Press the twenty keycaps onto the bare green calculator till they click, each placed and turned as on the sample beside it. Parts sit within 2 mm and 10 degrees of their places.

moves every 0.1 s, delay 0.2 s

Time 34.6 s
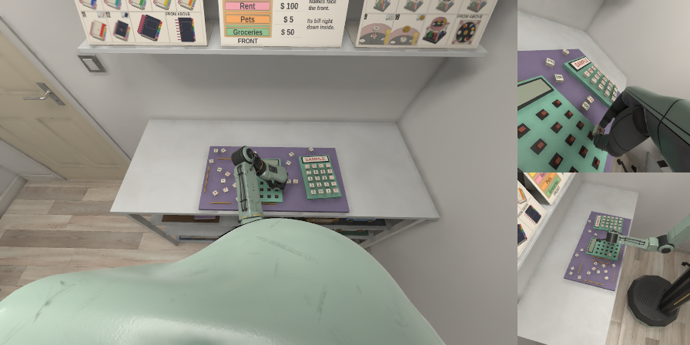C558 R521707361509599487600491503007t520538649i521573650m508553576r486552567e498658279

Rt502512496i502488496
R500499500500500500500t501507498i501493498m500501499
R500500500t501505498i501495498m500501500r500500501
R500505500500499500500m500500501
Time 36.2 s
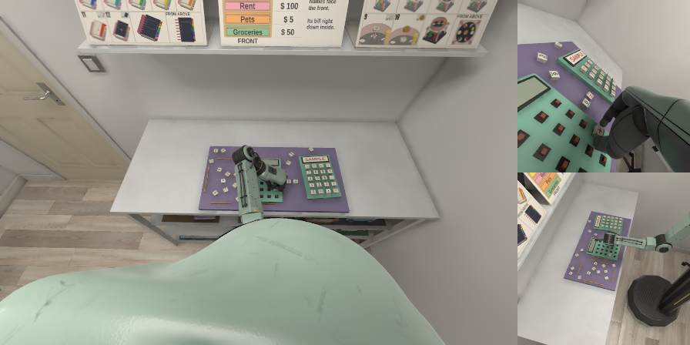C558 R520710361508599486600491495011t519535648i521576650m508554577r486552568e497657281

R521500497i500502500m500499508r500499506
R515506498m500500506r500498505
R505508500m500500506r500498505
R502503500
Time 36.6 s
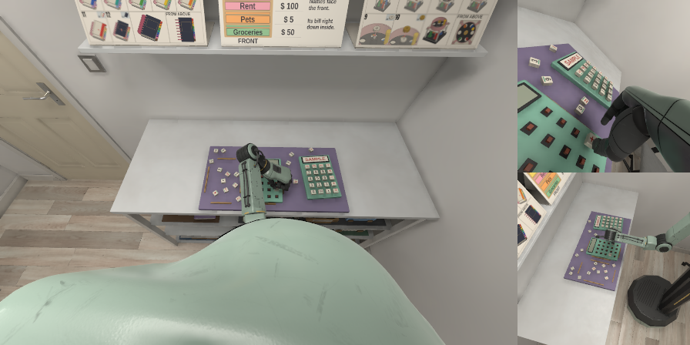C558 R526707360508599486600492495018t519530648i520582650m508552583r486550574e499657280

R503499499m499500502
R503503500
R502508500
Rm500500501
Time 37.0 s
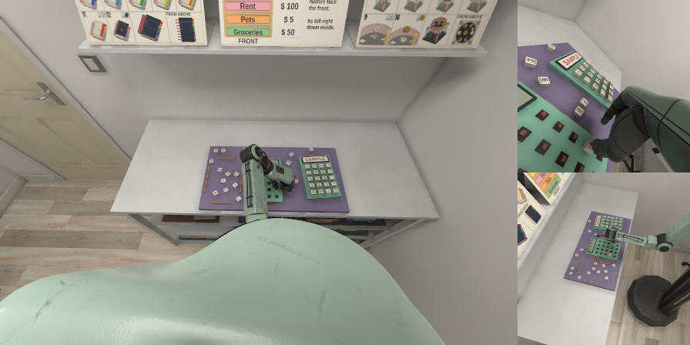C558 R528708360507599486600492495019t519529648i520583650m508552588r486548579e500658280

R500507499
Rt503501501
hold
R501505498
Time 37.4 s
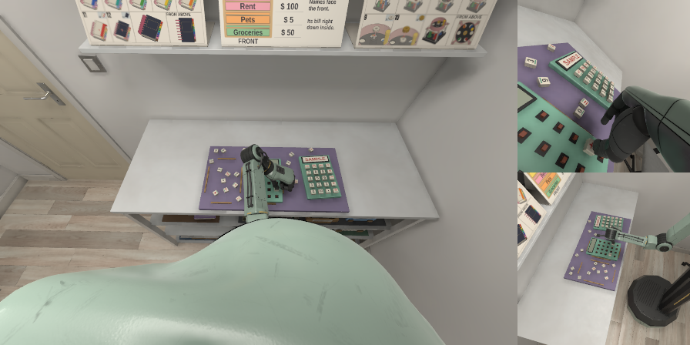C558 R528709361507599487600492495019t518529648i520583650m508552589r486548579e500658281

R501499498t504500501
R501492500499499499500t504499501i499501500
R502489509501493499500t502499500
R504490518503486499500t499499500
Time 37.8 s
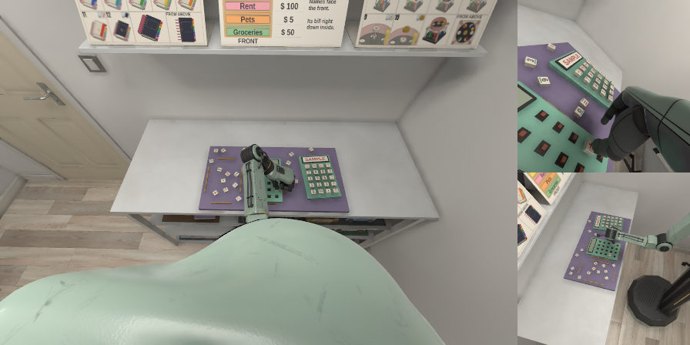C558 R528708361507599486600493495019t520530649i520583650m508552589r486548579e500658280

R508493530503484499500t498499499
R512495541503483500500
R514497548503483501500
R514499549504483501500
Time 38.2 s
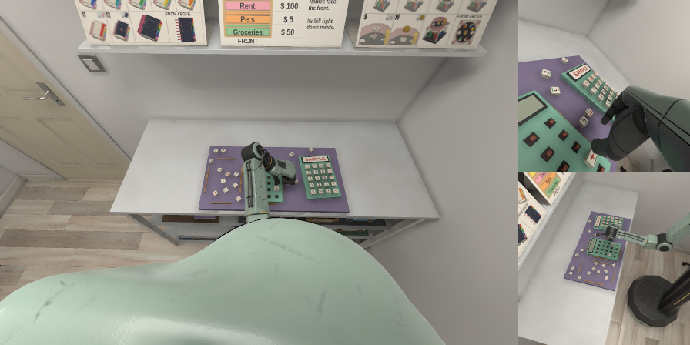C558 R530704369510599490599491512020t520529649i520584650m508552590r486548579e501657281

R514499548504483501500
R513500547504483501500
R513501548505483501500
R514504546505483502500
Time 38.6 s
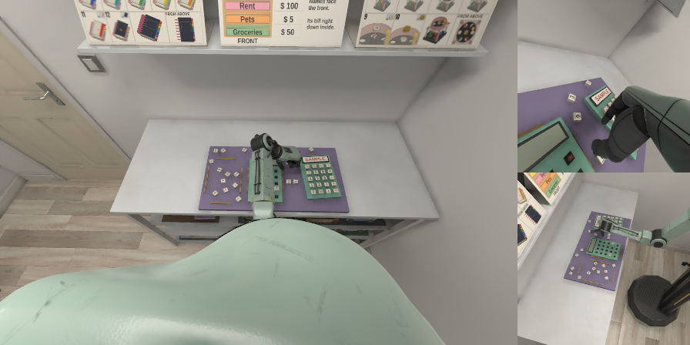C558 R536704390510599496593492537021t520528648i520584650m508552590r486548579e503653290

R511513536504483502500
R507519523504485502500
R504514510503491501500
hold
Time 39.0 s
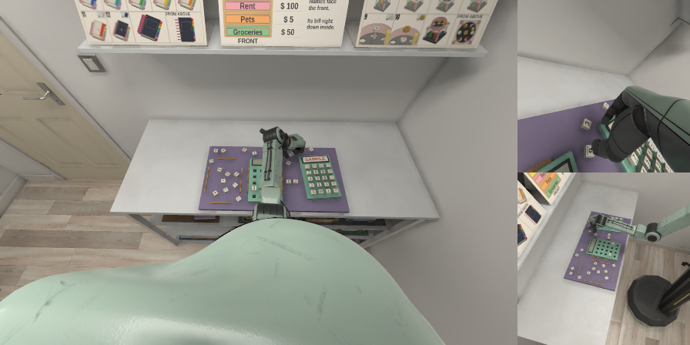C558 R542707409508600503580492559021t520528648i520584650m508552590r486548579e508647300

hold
hold
R502506509501498500500
R505512515t500501500i500499500
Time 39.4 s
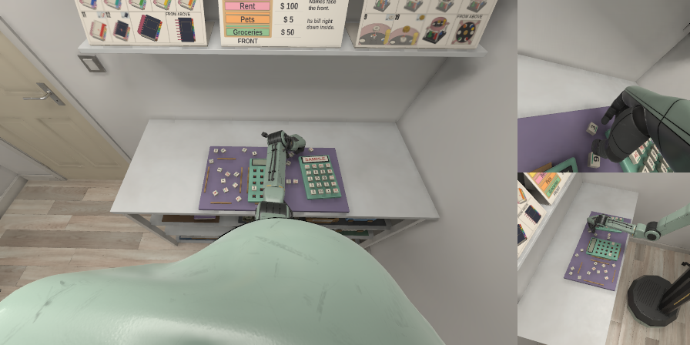C558 R542710412507600505575492565021t520528648i520584650m508552590r486548579e509647301

R505514512t500503500i500496500m500500499
R504515506t500501500i500498500m500501500
R502512501t500504500i501496500
R500507499t500506500i501495500m500500501
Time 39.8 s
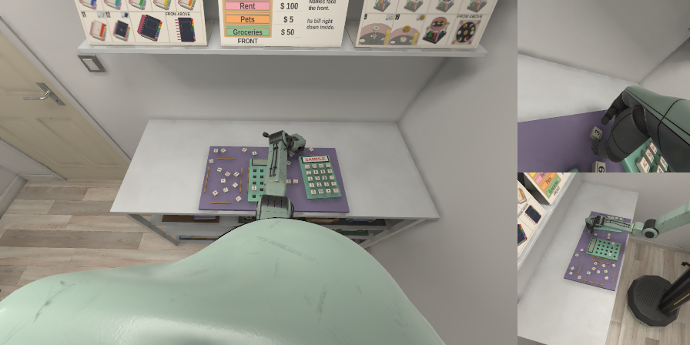C558 R544715416506600506574491566020t520529648i520583650m508552589r486548579e510643305

R500504499t500509500
Rt500506500i500495500
Ri500495500
R500502500t500505500i500495500
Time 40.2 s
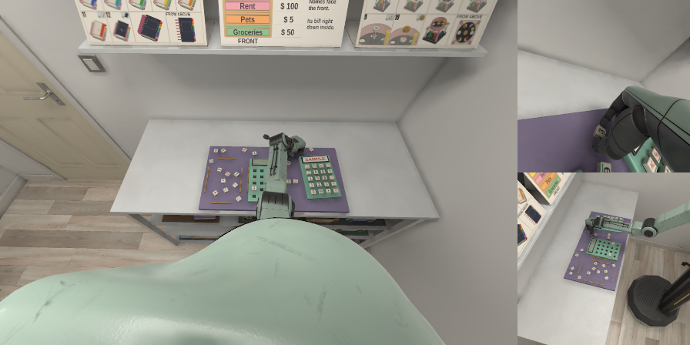C558 R544718417506600506574491566013t520533649i521578650m508552590r486548579e511642307

R500498500t500504499i500497499
R500492500t501509498i501492498m500500497r500500498
R500480500t501514496i502487496m500499496r500500496
R499471498t501515495i502486495
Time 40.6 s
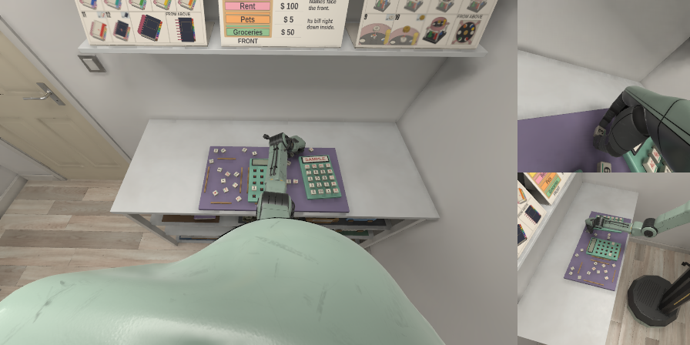C558 R544718417506600506574491566008t519536649i521575651m508552590r486548579e511643307

R496472493500506500500t501516495i502485495m500500496r500500496
R492481485500512500500m500500496r500500497
R484489473500514500500m500500496r500500497
R476495463499515500500m500500496r500501497
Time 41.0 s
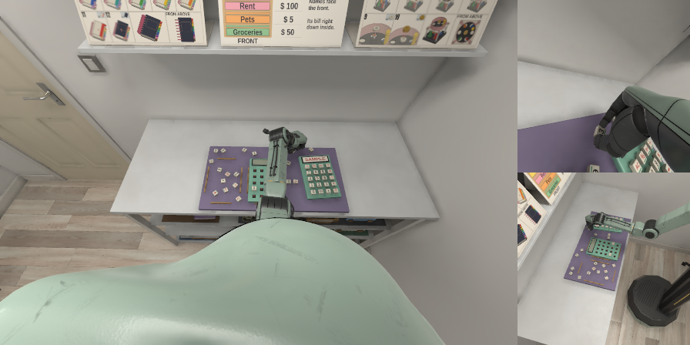C558 R544708416507600507575491565006t519538648i521573650m508552586r486548576e510645304

R473498457499515500500
R474498455499515500500t502515496m500500496r500501497
R474499455499515500500
R474501457499515500500m500500497r500501497
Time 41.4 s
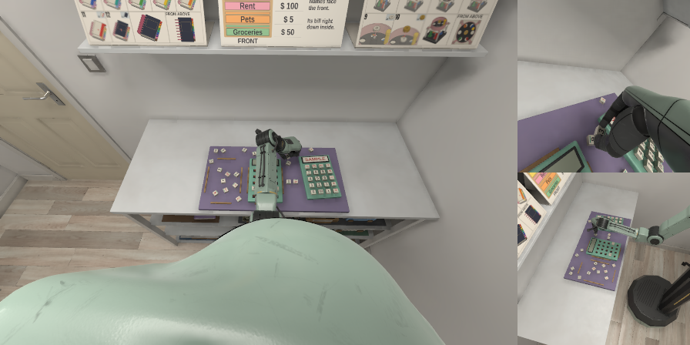C558 R535704400508600506589491545006t519538648i521573650m508552581r486549571e504652293

R474503457498515500500
R474503456498515500500t503516496m500501498r500502498
R474503456499515500500
R475505458499515500500
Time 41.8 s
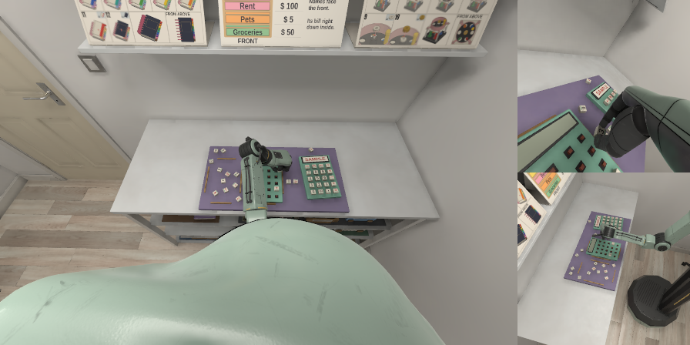C558 R523703381509600504597490524006t519538648i521573650m508552577r486550568e499657282

R481509468498515501500
R488512480498514501500
R494508492499509500500
R498503498
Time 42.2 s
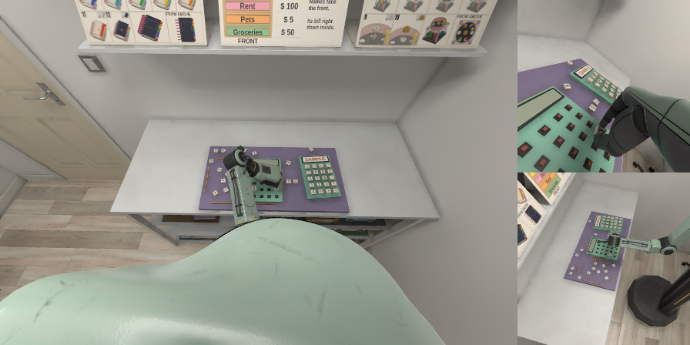C558 R513706364509600502600491502006t520538649i521573650m508553576r486552567e496659274

hold
R500500499499500501500
hold
R500501501t501515496i502486496m500501499
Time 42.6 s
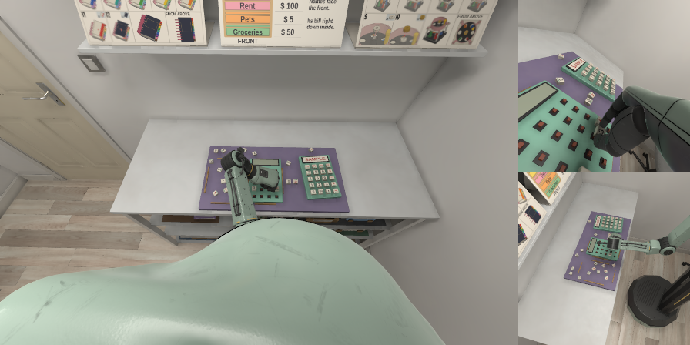C558 R511708361510600501599491494006t520538649i521573650m508553576r486552567e496659275

R501505501499500500500
R501509500499499500500
R501509500t502514496
R501507500t502510497i502490497
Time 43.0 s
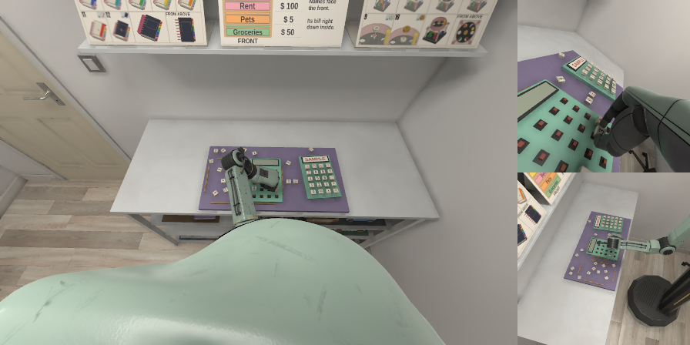C558 R512709361509600500599491495007t519538649i521574650m508554575r486552567e496659275

R500504500t501503499i501497499
Rt500501500i500501500
R500501500t499500500
R500500500i500502500
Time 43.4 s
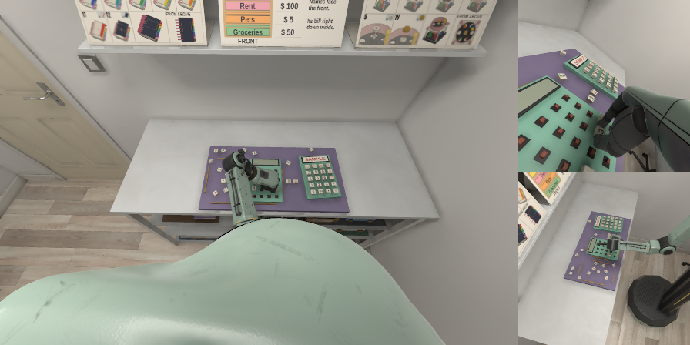C558 R512711362509600499599491495007t519537649i521573650m508554575r486552567e496659276

R499499500t500500499i499502500
R499497500t500498499i499505500
R501492500t501494499i499508500m500498503r500499503
R505487499t501493500i499508500m500499505r500499506
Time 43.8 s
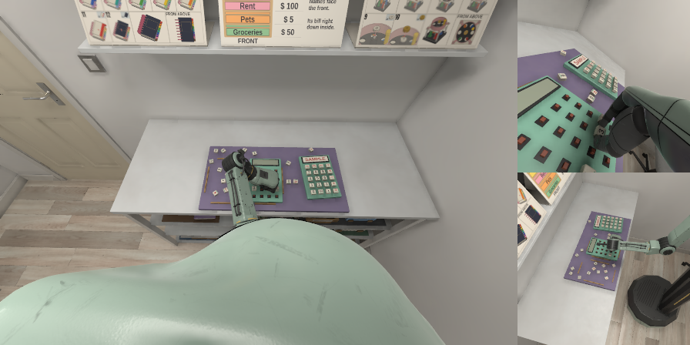C558 R511711361509600499600491495010t519536649i521575650m508554575r486552567e496659275

R514491497i499504500m500499510r500499506
R521499495t500498500i500501500m500500510r500499507
R515506496m500498505r500499506
R505509499m500499504r500498505
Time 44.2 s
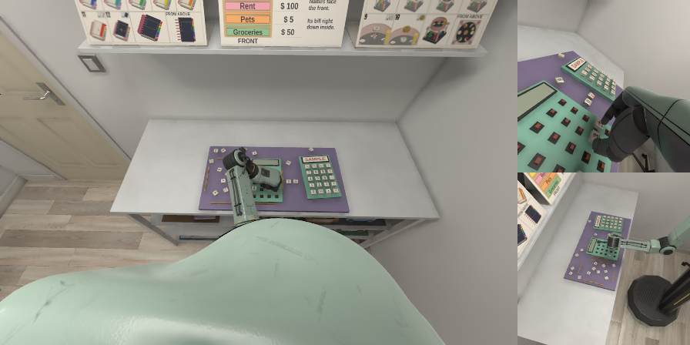C558 R514707361509600499600491495019t520530648i520583650m508552580r486551572e497659274

R502503500m500500503r500499503
R503499499t500501501m500501502
R503502500m499501502
R502507500
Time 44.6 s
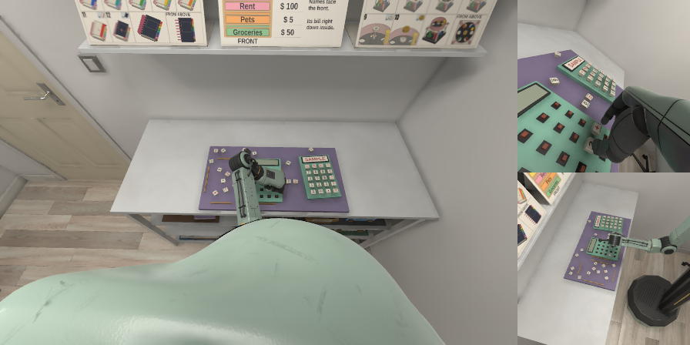C558 R518709360508600500600492495019t520529648i520583650m508551588r486549579e498660273

R501508499
hold
Rm500501500
Rt501500500
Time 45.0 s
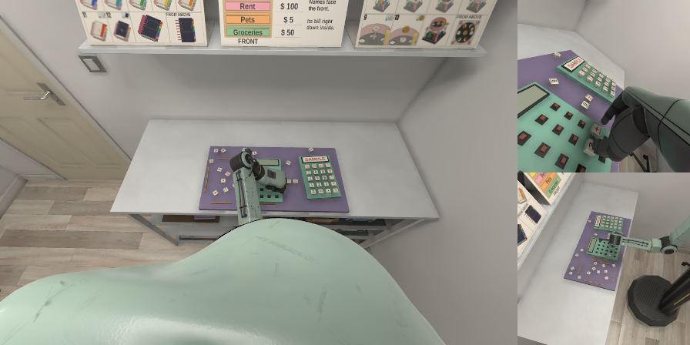C558 R519709361508600500600492496019t519530649i520583650m508552589r486549579e498660274

R501507499
R501500499t502500500
R500493499499499499500t502501500i500499500
R496489502499492499500t500502500i500498500
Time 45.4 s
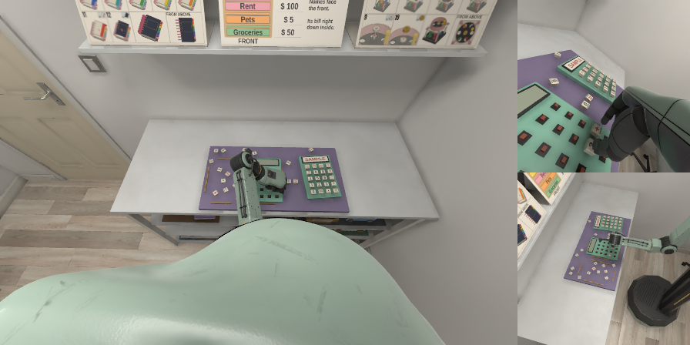C558 R519709361507600500600493496019t519530648i520583650m508552589r486549579e498660273

R490490504500485499500t500507499i500493499m500500498r500500499
R481493506500483499500t499501500i499499500m500500501r500500501
R472496510500482500500t500502500i500498500m500500501
R463498515500481500500t500498501i500502501
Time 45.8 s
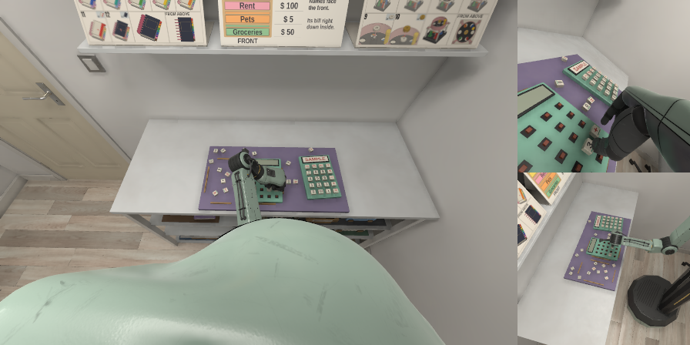C558 R517705361508600500599492507016t520532648i520581650m508553589r486549579e498661270

R456499518500481500500
R453499519501482501500
R453499519501482501500t500499500
R453500519500482501500
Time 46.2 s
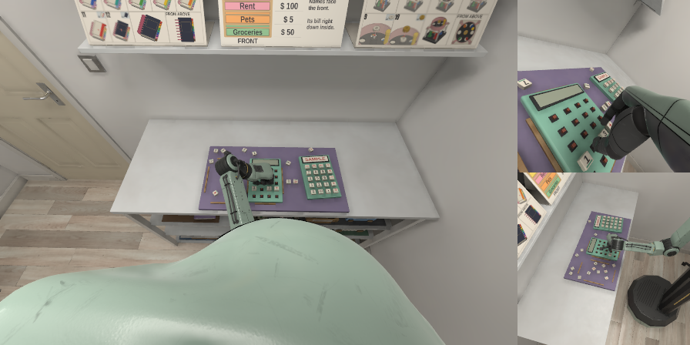C558 R504704366509600502594491532015t520533649i520581650m508552590r486549580e495660270

R455502518500482501500
R461505516501481501500
R468508513501481501500
R479513509500482501500
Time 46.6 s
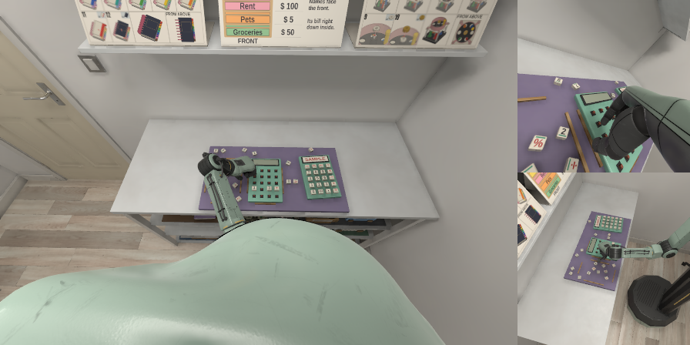C558 R483704375508600504582491556016t520532649i520582651m508552590r486549580e490659274

R488516505500483501500
R495511502501489501500
R499504500
hold
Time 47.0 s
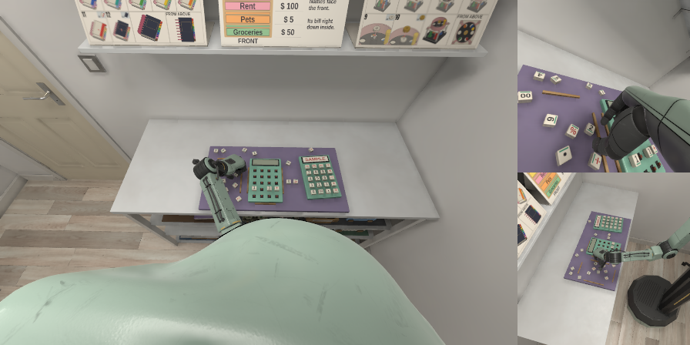C558 R470710380507600506561492579017t520531649i520582651m508552590r486549580e489659273

hold
R503505508
R504511515500501501500
R503514513
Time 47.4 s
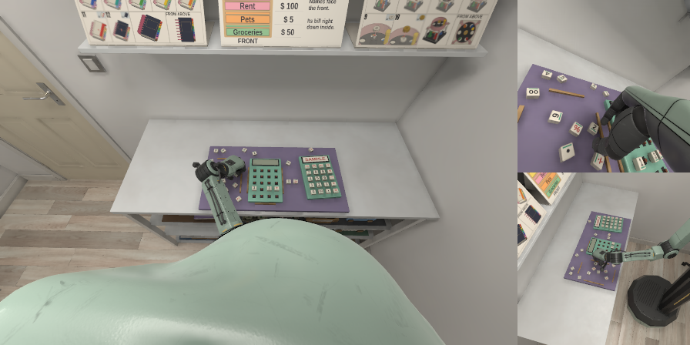C558 R470711380506600507558491581017t520531649i520582651m508552590r486549580e490659271

R502514506t500503500i500496500
R501511501t500506500i500493500
R501508499i501493500
Rt500505500i501493500
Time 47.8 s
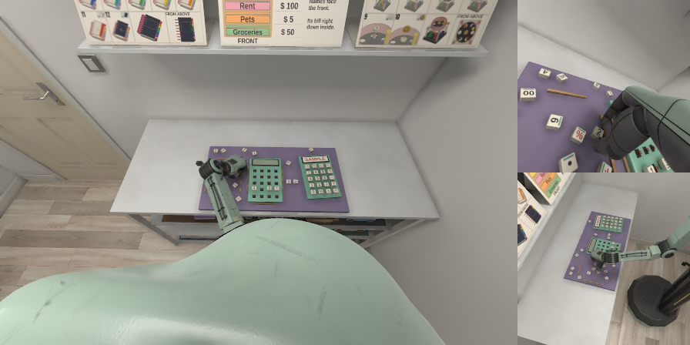C558 R471716384505600506559492581016t520532649i520581651m508552590r486549580e489658275

Rt500502499i500497499
Rt500507498i501492497m500500498r500500498
Rt501512496i502487495m500499496r500500496
R500497500t501516496i502486496
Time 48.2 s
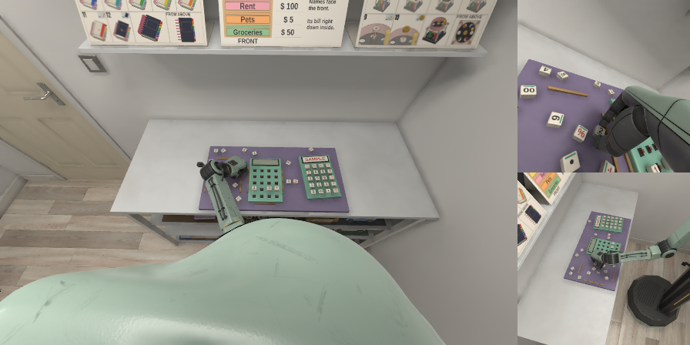C558 R471718385504600507559492581008t520536649i521574651m508553590r486549580e489658276

R501491500t502517495i502487496m500500496r500500496
R500479501m500500496r500500497
R501472499500499500500m500500496r500500497
R505474496500494500500t502515496m500500496r500501497
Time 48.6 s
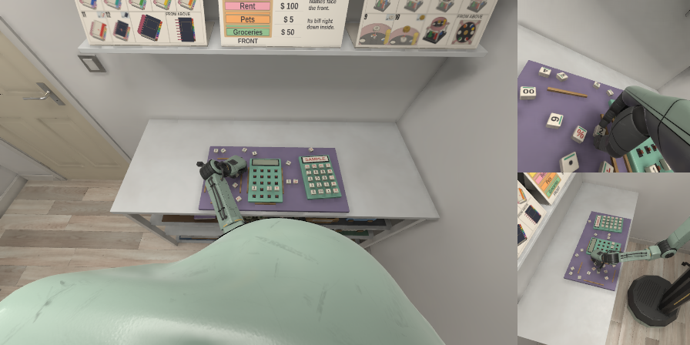C558 R471716385505600507559492581006t519537648i521573650m508552586r486549576e489658275

R513481491500488500500
R525489483500486500500m500500496r500501497
R535496475500485500500
R540499471500485500500m500500497r500501497
